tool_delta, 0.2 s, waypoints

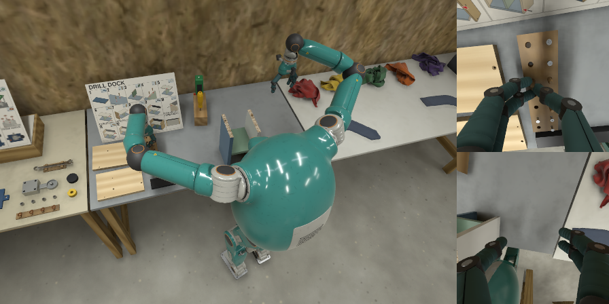R 316 922 1059, 0 100 0, 85 0 52, 84, tips 0 -51 146, 12 49 147, -12 50 147. L -325 1181 875, 1 100 -1, 99 0 10, 0, tips 0 8 146, 12 -9 147, -12 -3 146. Base. Camera 1235, 5 81 58, 100 -7 0

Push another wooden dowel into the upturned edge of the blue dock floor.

R500500500500500500501t500500500i500500500m500500500 L500501482t500495498i500507498m500501500 B500500500
